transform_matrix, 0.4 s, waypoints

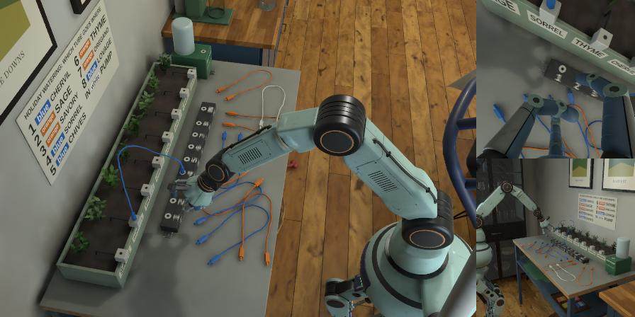R 625 -40 941, 50 3 -87, -7 -100 -7, 61, tips 0 26 110, 39 23 147, -39 22 147. Base. Camera 342 663 2072, 11 -63 -77, -98 -17 1
matrix: 0.863 -0.065 0.500 0.625 -0.093 -0.995 0.031 -0.040 0.496 -0.074 -0.865 0.941; gripper: 0.061; thumb: 0.000 0.026 0.110; index: 0.039 0.023 0.147; middle: -0.039 0.022 0.147
base: 0.000 0.000 0.000

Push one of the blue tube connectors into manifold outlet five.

matrix: 0.830 -0.310 0.463 0.597 -0.446 -0.868 0.219 -0.062 0.334 -0.389 -0.859 0.925; thumb: 0.000 0.026 0.109; middle: -0.039 0.022 0.146
base: -0.001 0.000 0.000
